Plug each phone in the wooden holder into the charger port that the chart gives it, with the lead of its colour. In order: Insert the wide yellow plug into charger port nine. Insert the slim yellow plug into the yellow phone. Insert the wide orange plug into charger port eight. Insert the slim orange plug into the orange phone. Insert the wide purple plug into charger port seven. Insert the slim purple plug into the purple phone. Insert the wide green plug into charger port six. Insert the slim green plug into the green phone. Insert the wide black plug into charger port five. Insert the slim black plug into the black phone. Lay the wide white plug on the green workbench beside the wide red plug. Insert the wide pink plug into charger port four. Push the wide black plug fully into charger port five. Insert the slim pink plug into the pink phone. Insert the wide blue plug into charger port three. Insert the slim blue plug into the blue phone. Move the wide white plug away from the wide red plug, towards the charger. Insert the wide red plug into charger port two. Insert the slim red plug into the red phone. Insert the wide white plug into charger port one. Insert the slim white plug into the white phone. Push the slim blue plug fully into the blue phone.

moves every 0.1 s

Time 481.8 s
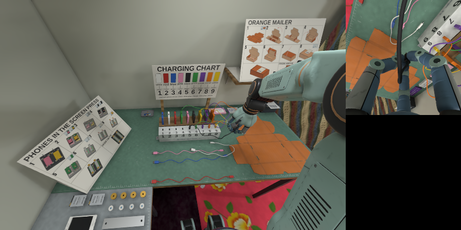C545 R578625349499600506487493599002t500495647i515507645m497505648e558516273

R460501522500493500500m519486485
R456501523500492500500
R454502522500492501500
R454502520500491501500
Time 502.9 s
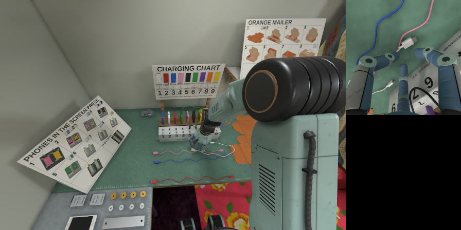C545 R538662348491600503479495598028t500484647i527515646m484510647e548530295

Rm504498499
hold
hold
R499507496
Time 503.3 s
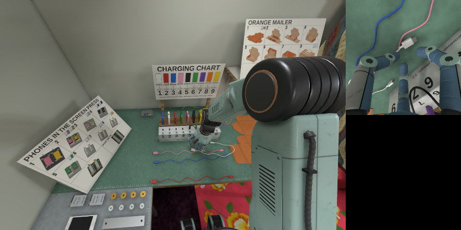C545 R538662348491600503479495598027t500484647i530517646m487508647e548530296

R498514492
R499516494
R500514497
R500511499
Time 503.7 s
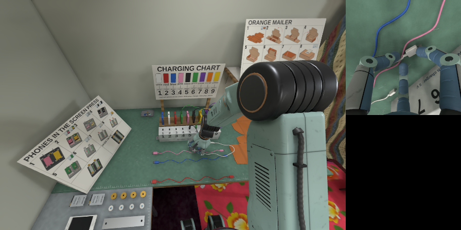C545 R538669346491600503479495598027t500484647i530517646m487508646e547532298

R499508500
hold
R498502500i500500501
R497502501i500500501
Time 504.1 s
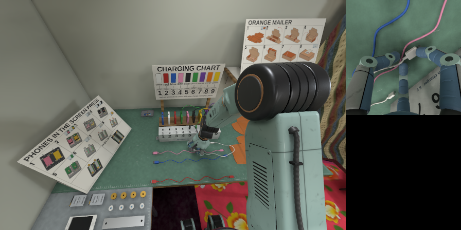C545 R537670346490599503479495598027t500484647i529517646m487508646e547533300

R497502501
hold
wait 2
Rt500505500m503498500
hold
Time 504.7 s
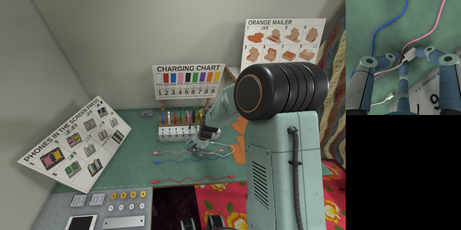C545 R537670346490599503479495598026t500485647i528516646m487508646e546533300

Rt500505500m504498500
Rt500507499m504497499
Rt500507498m505497498
Rt500508497m505497498
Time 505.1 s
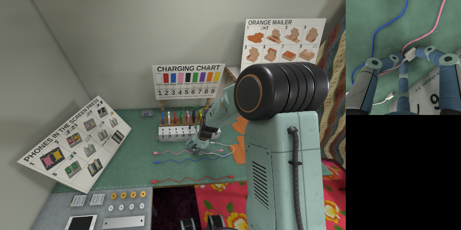C545 R537670346490599503479495598019t500492647i528517646m491506646e546533300

Rt500510495m505497498
Rt500511494m505496497
Rt500511494m505495497
Rm505492496
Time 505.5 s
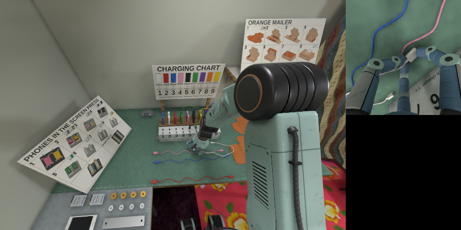C545 R537670346490599503479495598016t500497644i529518646m492507646e546533300

Rt500507496m504491496
Rt500500499m504494497
Rt500493504i501500500m500500501
R499502500m504498501
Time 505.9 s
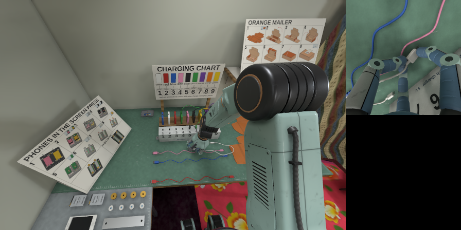C545 R537670346490599503479495598014t500498643i530518646m491504646e546533300

R498502500t500494503
R497501500t500497501m507497499
R497502500m508497498
R497502501m508497498
